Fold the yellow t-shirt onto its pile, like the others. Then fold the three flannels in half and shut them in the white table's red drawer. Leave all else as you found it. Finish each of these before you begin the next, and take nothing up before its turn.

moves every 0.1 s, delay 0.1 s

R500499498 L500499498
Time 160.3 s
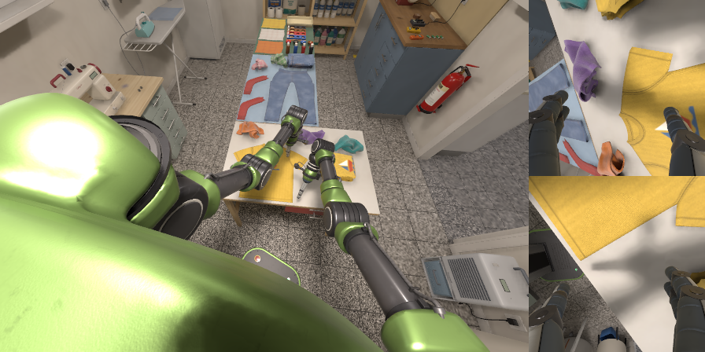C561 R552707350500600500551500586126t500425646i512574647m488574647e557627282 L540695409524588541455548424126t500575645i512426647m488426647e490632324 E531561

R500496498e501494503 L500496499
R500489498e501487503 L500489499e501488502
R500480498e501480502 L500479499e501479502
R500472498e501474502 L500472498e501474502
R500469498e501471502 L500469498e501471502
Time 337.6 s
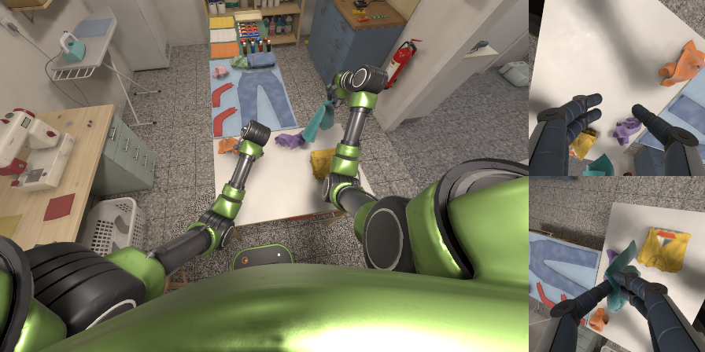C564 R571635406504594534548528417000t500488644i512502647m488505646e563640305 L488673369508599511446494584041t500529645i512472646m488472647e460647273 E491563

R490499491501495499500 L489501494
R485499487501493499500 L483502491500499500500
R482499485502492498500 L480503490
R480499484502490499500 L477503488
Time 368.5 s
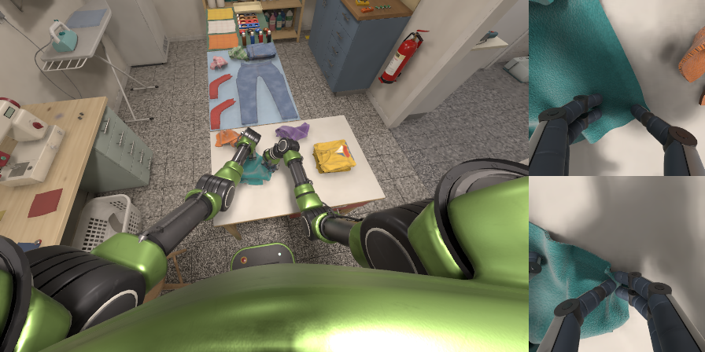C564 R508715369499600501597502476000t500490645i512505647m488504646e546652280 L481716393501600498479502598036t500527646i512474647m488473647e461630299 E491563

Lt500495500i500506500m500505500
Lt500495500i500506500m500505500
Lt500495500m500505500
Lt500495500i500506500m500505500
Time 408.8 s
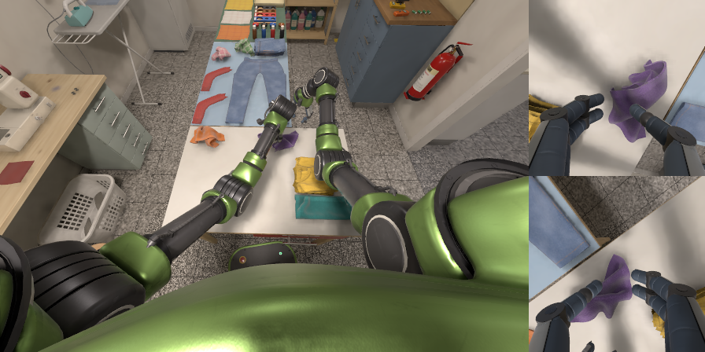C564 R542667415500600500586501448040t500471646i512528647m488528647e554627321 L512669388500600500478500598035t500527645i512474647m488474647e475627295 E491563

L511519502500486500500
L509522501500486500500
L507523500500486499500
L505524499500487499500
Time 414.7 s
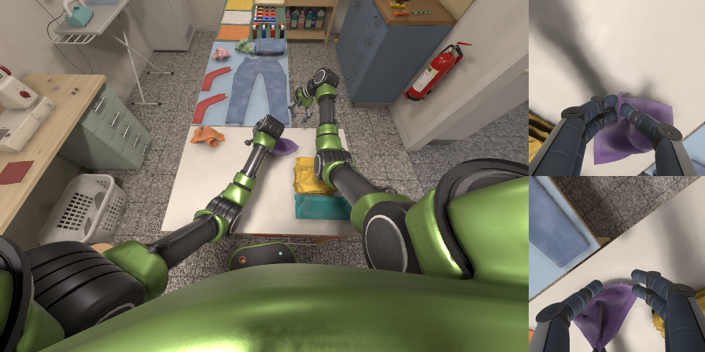C564 R542667415499600500586501448040t500471646i512528647m488528647e555627321 L496679373500600500450500587002t500512645i512493648m488494647e467640282 E491563

L477501483
L477501484
L478502485
L479502486
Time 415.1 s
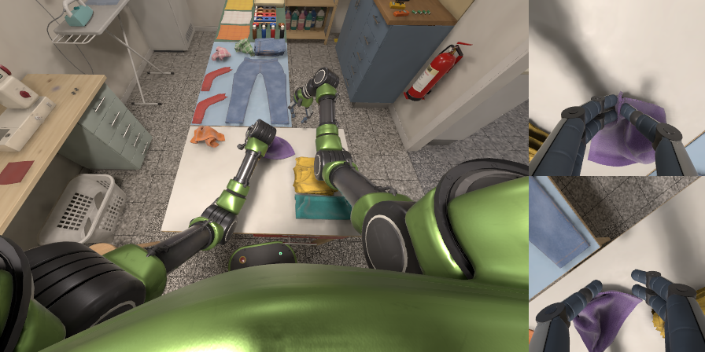C564 R543667415499600500586501448040t500471646i512528647m488528647e555627321 L489679368501600500450500587002t500512645i512493648m488494647e462644277 E491563

L481503487
L482503487
L484503489
L486503490
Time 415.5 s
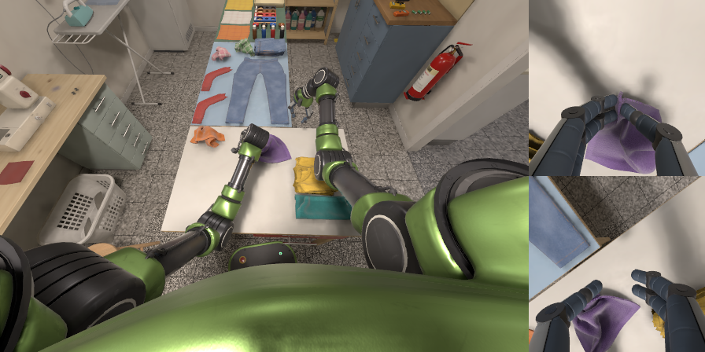C564 R543667415500600500586501448040t500471646i512528647m488528647e555627321 L483680364500600500450500587002t500512645i512493648m488494647e459647272 E491563

L490502493
hold
hold
hold
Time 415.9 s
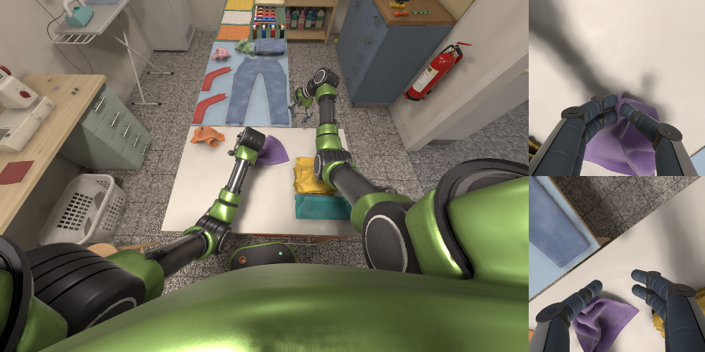C564 R543667416500600500586501448040t500471646i512528647m488528647e555627321 L480681362500600500450500587002t500512645i512493648m488494647e457649270 E491563

hold
R496499495500501500500t500502500i500499500m500499500 L498500499
R493499491500502500500t500506498i500496499m500496499 L495500499
R490499487500504500500t500503500i500498500m500498500 L493500499
R488499485500504500500t500506498i500495499m500495499 L491500499500501500500
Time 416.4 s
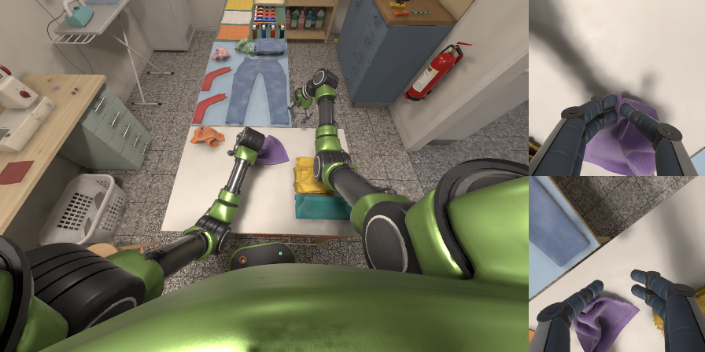C564 R541667414499600500585501447035t500474645i512526646m488526646e554628320 L479681362500600500450500587002t500512645i512493648m488494647e457649269 E491563

R486499483500505500500t500498501i500500501m500500501 L490500498
R485499482500505499500 L489501498500502501500
R483500480500506499500 L489501499
R482500479500507500500i500501500m500501500 L488501499501502500500
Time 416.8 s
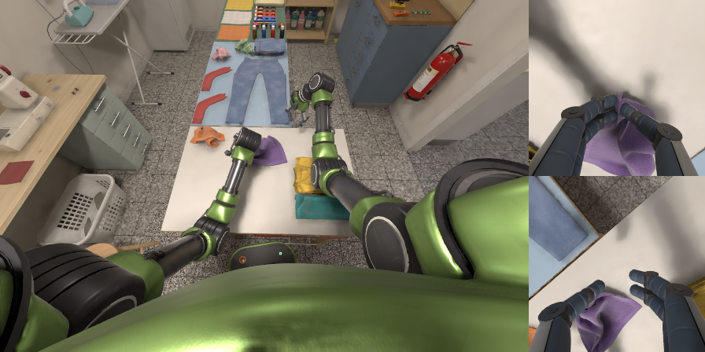C564 R537667409500600500582500443034t500474645i512526647m488525647e552632316 L476682362500600499451500587002t500512645i512493648m488494647e456649269 E491563

R481501477500507500500 L487500499501502500500
R481501476500507500500 L487500498
R480501475500507500500 L488501498500502500500
R480501474500508500500 L488501499
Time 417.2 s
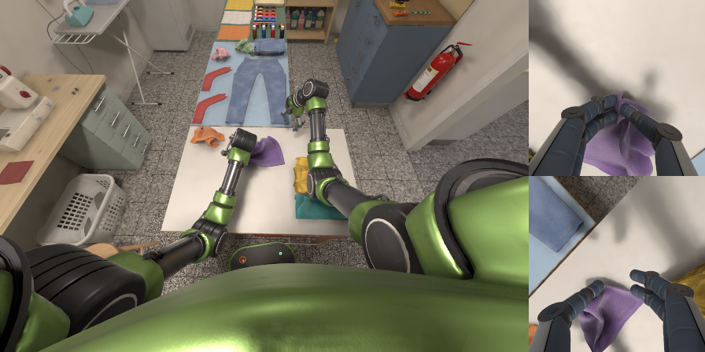C564 R532667402500600500577500437036t500473646i512526647m488526647e550637309 L472682362500600500453500588002t500512645i512493648m488494647e454650267 E491563

R480502474500508500500 L489501499500502500500
R480502474500507500500 L489500499
R481504474500506500500 L491500499
R481506474499506500500 L493500499500501500500
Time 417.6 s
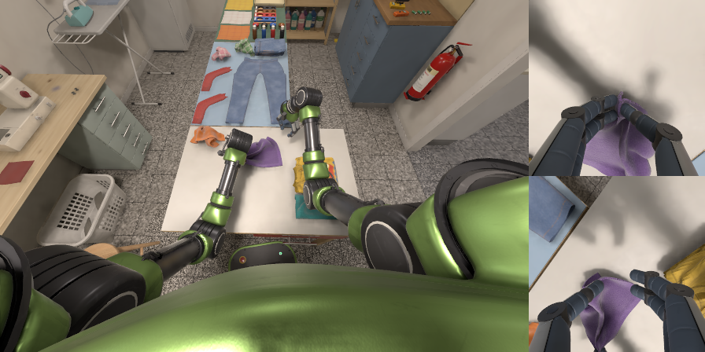C564 R525668395500600500572500430036t500473646i512526647m488526647e547642302 L469683362500600500455500589002t500512645i512493648m488494647e453650267 E491563

R482508475499506500500 L495500499
R483510476500505500500
R484511476500505500500
R486511477500505500500
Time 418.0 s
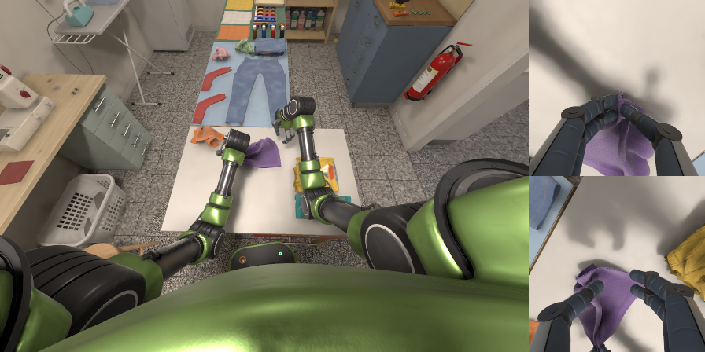C564 R520671387500600500567500426036t500473646i512526647m488526647e545646295 L468683362500600500455500590002t500512645i512493648m488494647e452651266 E491563

R487510479500504500500
R488511481500504500500
R489510483500503500500
R491509485500503500500
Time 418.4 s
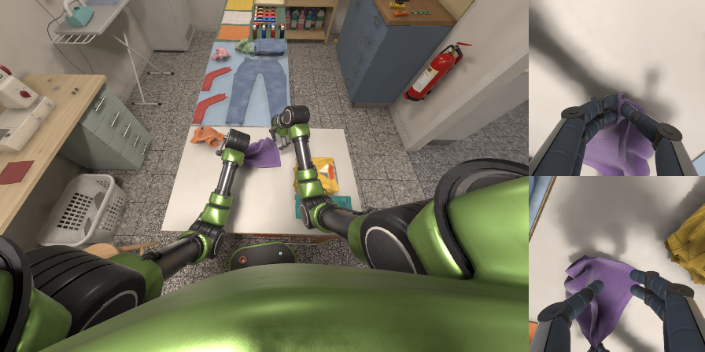C564 R516675381500600500564500423036t500473646i512526647m488526647e544649289 L468683362500600500455500590002t500512645i512493648m488494647e452651267 E491563

R494505490
R497502494
hold
hold
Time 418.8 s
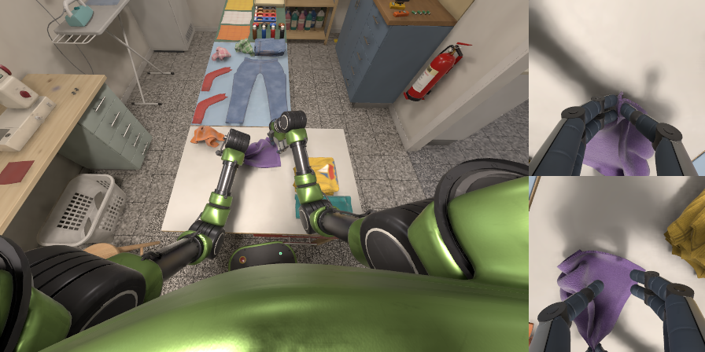C564 R514676378500600500562500422036t500473646i512526647m488526647e544650285 L468683362500600500455500589002t500512645i512493648m488494647e452651267 E491563

hold
hold
hold
R501500500 L501499499
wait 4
R500502496
R500505493500501500500
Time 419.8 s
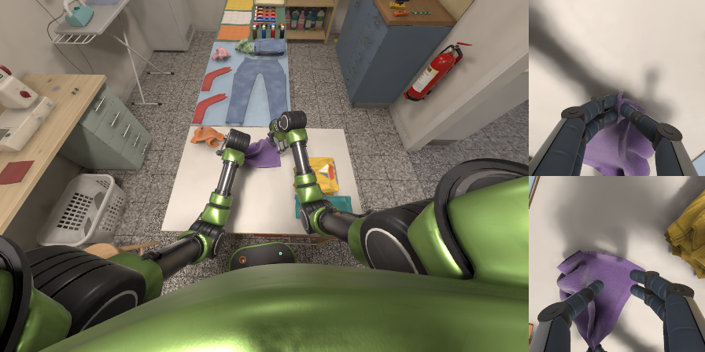C564 R514677378500600500562500422036t500473646i512526647m488526647e544650285 L468683362500600500455500589002t500512645i512493648m488494647e452651267 E491563

R500509490
R500511489499502499500
R500514489499502499500
R500516490499502499500
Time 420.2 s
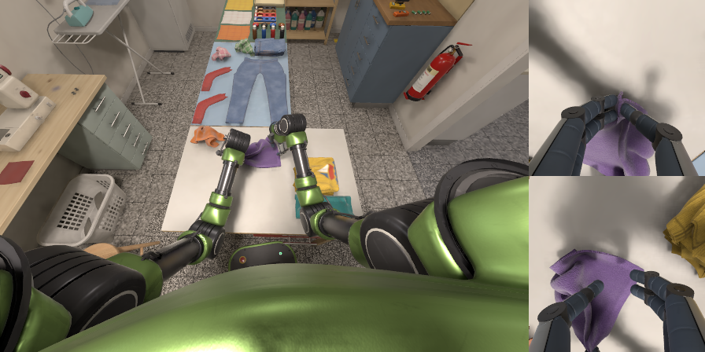C564 R514679376500600500561500421036t500473646i512526647m488526647e545651282 L468683362500600500455500589002t500512645i512493648m488494647e452651267 E491563

R500519492
R501520494500502500500
R501520497
R500519498
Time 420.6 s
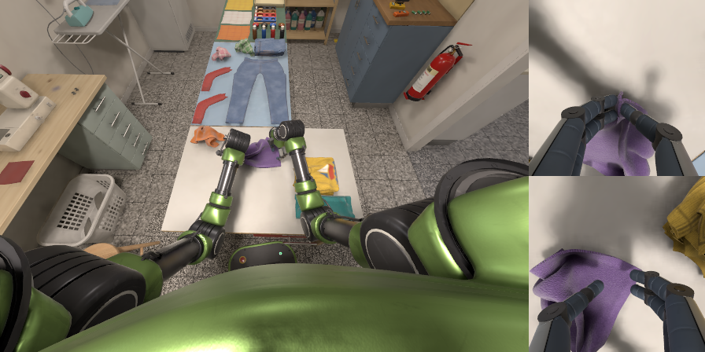C564 R514685373501600499560498420036t500473646i512526647m488526647e545652279 L468683362500600500455500589002t500512645i512493648m488494647e452651267 E491563

R500518499
R500516499
R500510499
hold
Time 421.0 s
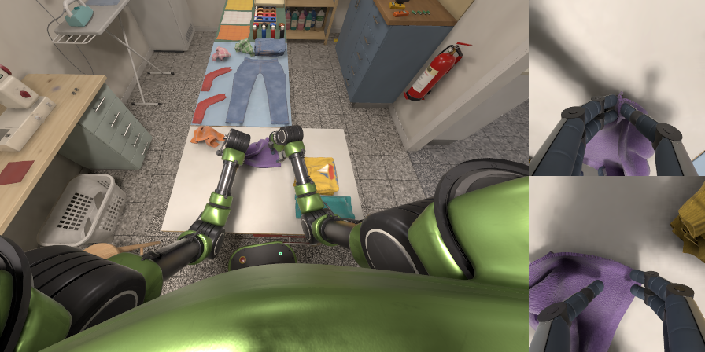C564 R514691373501600499559498419036t500473646i512526647m488526647e546653278 L468683362500600500455500589002t500512645i512493648m488494647e452651267 E491563

hold
R500500499
hold
hold
R500500499
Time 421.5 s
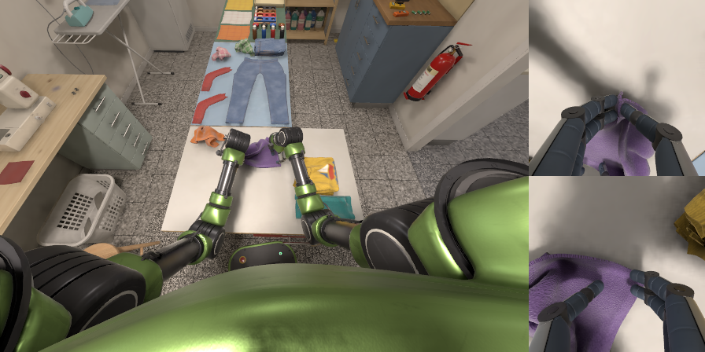C564 R515693373501600499559498419036t500473646i512526647m488526647e546653277 L468683362500600500455500589002t500512645i512493648m488494647e452651267 E491563

R500501499
R500502499
R500503499
R499503499
R499503499
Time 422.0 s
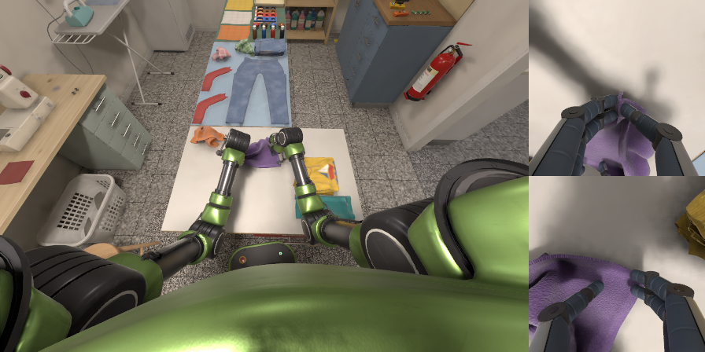C564 R515693373501600499559498419036t500473646i512526647m488526647e546653277 L468683362500600500455500589002t500512645i512493648m488494647e452651267 E491563

R500503499
R500503499
R500503499
R500503499
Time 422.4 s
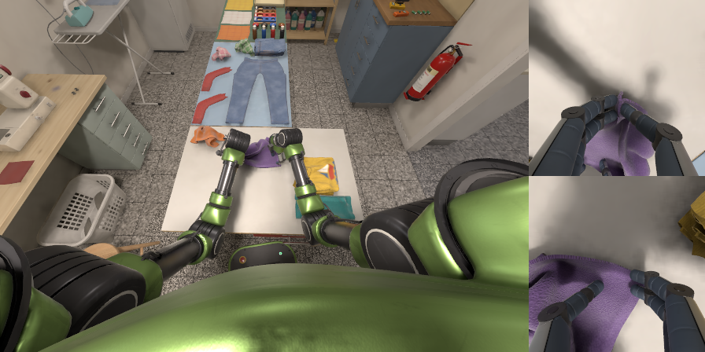C564 R514694373501600499559499419036t500473646i512526647m488526647e546653277 L468683362500600500455500589002t500512645i512493648m488494647e452651267 E491563

R500504499
hold
hold
Rt500499500
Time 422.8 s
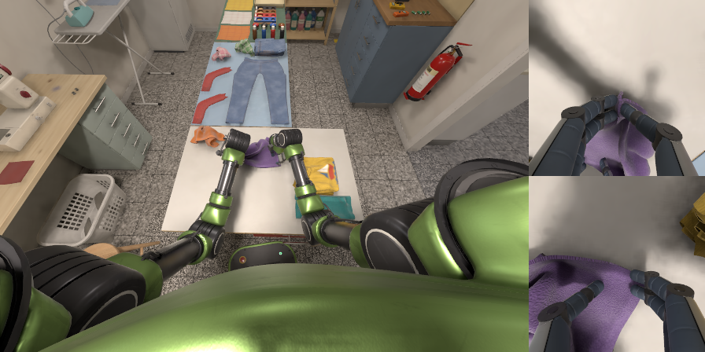C563 R514695373501600499559499419035t500473645i512526647m488526647e546653277 L468683362500600500455500589002t500512645i512493648m488494647e452651267 E491563

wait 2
Rt500504500i500495500m500495500
R500502499
Ri500495500
Rt500504500i500495500m500495500
Rt500504500i500495500m500495500
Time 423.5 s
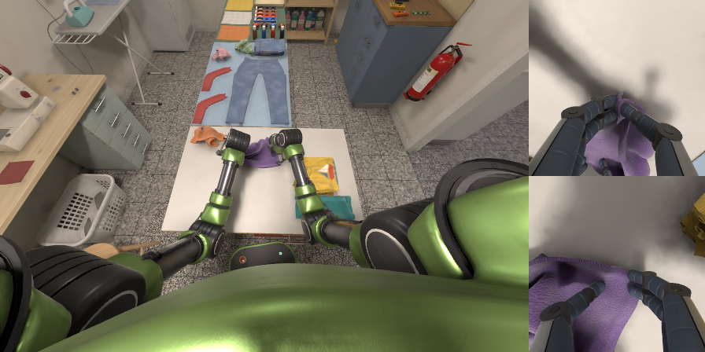C564 R514695374501600499559499419029t500476645i512522647m488522646e546653277 L468683362500600500455500589002t500512645i512493648m488494647e452651267 E491563

Rt500504500i500495500
R500503499t500504500i500495500m500496500
Rt500504500i500495500m500496500
R500502499t500504500i500495500m500496500
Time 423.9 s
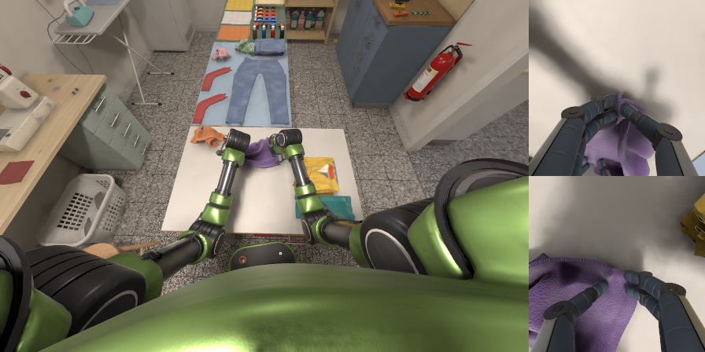C564 R514695374501600499559499419021t500480645i512517646m488518646e546653277 L468683362500600500455500589002t500512645i512493648m488494647e452651267 E491563

Rt500504500i500495500m500496500
Rt500504500i500495500m500496500
Rt500504500i500495500m500496500
Rt500504500i500495500m500496500
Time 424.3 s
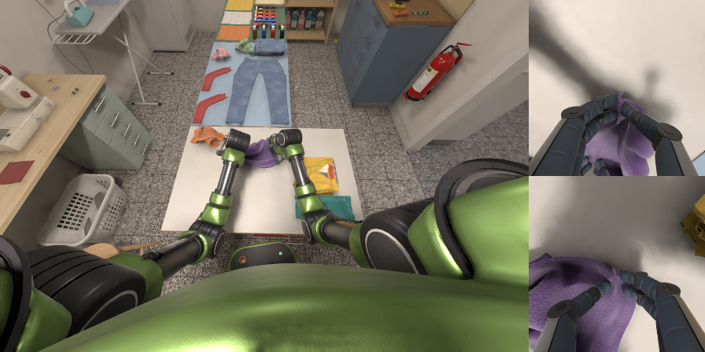C564 R514695374501600499559499419012t500484645i512512646m488514646e546653277 L468683362500600500455500589002t500512645i512493648m488494647e452651267 E491563

Rt500504500i500495500m500496500
R500503499t500504500i500495500m500496500
Rt500504500i500495500m500496500
Rt500504500i500495500m500495500
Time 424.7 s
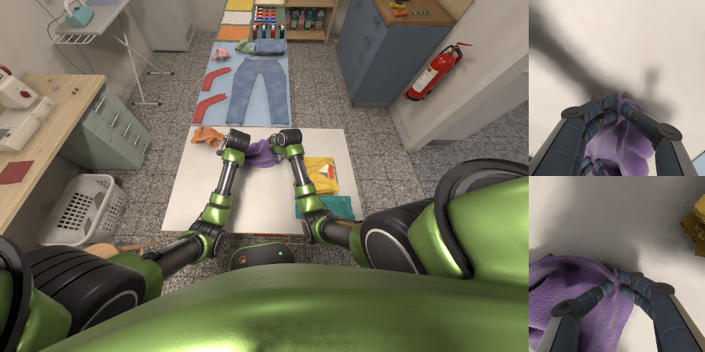C563 R514695374501600499559499419005t500488645i512507647m488512646e546653277 L468683362500600500455500589002t500512645i512493648m488494647e452651267 E491563

R500502498t500499500i500494500m500495500
Rt500499500m500494500
Rt500500499i500494499m500494499
Rm500493499
Rm500493499
Rt500501500i500498499m500498499
Rt500511496i500490496m500492496
